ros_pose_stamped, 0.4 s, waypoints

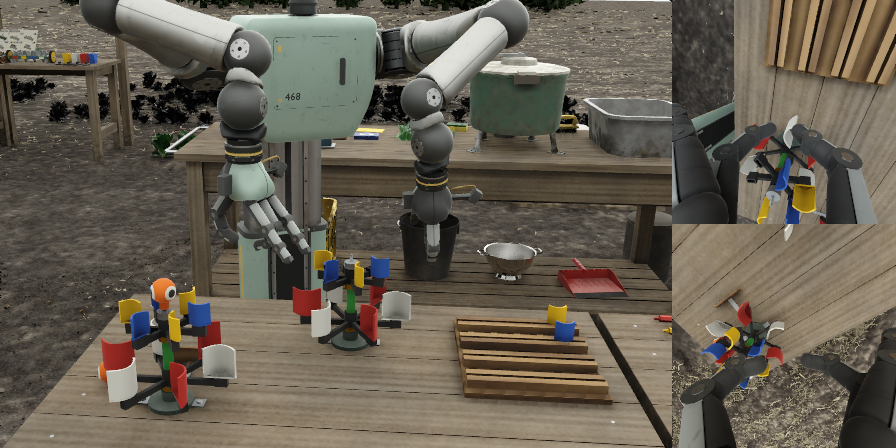R 554 -289 1134, -1 0 -100, 82 57 -1, 34, tips 0 -27 129, 23 102 129, 0 25 131, -23 101 131. L 487 102 1048, -17 13 -98, 90 -38 -21, 17, tips 0 18 145, 23 -102 129, 0 -16 146, -23 -103 129. Base. Camera 1661 -599 1550, -87 37 -31, 39 92 1
right_pose: {position: {x: 0.5538, y: -0.2894, z: 1.1339}, orientation: {x: -0.466, y: -0.885, z: 0.004, w: 0.004}}
right_gripper: {position: 0.0344}
right_thumb: {thumb_x: 0.0000, thumb_y: -0.0271, thumb_z: 0.1288}
right_index: {index_x: 0.0230, index_y: 0.1024, index_z: 0.1293}
right_middle: {middle_x: 0.0000, middle_y: 0.0250, middle_z: 0.1308}
right_ring: {ring_x: -0.0230, ring_y: 0.1009, ring_z: 0.1307}
left_pose: {position: {x: 0.4868, y: 0.1022, z: 1.0483}, orientation: {x: -0.830, y: -0.546, z: 0.033, w: 0.103}}
left_gripper: {position: 0.0166}
left_thumb: {thumb_x: 0.0000, thumb_y: 0.0180, thumb_z: 0.1446}
left_index: {index_x: 0.0230, index_y: -0.1025, index_z: 0.1293}
left_middle: {middle_x: 0.0000, middle_y: -0.0163, middle_z: 0.1463}
left_ring: {ring_x: -0.0230, ring_y: -0.1028, ring_z: 0.1291}
base: {forward: 0.0000, left: 0.0000, turn_left: 0.000}

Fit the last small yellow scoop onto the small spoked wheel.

right_pose: {position: {x: 0.5538, y: -0.2903, z: 1.1337}, orientation: {x: -0.466, y: -0.885, z: 0.004, w: 0.004}}
right_gripper: {position: 0.0345}
right_thumb: {thumb_x: 0.0000, thumb_y: -0.0273, thumb_z: 0.1289}
right_index: {index_x: 0.0230, index_y: 0.1020, index_z: 0.1298}
right_middle: {middle_x: 0.0000, middle_y: 0.0256, middle_z: 0.1304}
right_ring: {ring_x: -0.0230, ring_y: 0.1032, ring_z: 0.1285}
left_pose: {position: {x: 0.5344, y: 0.2320, z: 0.9928}, orientation: {x: -0.862, y: -0.493, z: 0.067, w: 0.093}}
left_gripper: {position: 0.0168}
left_thumb: {thumb_x: 0.0000, thumb_y: 0.0188, thumb_z: 0.1444}
left_index: {index_x: 0.0230, index_y: -0.1028, index_z: 0.1293}
left_middle: {middle_x: 0.0000, middle_y: -0.0162, middle_z: 0.1463}
left_ring: {ring_x: -0.0230, ring_y: -0.1025, ring_z: 0.1294}
base: {forward: 0.0000, left: 0.0001, turn_left: 0.000}
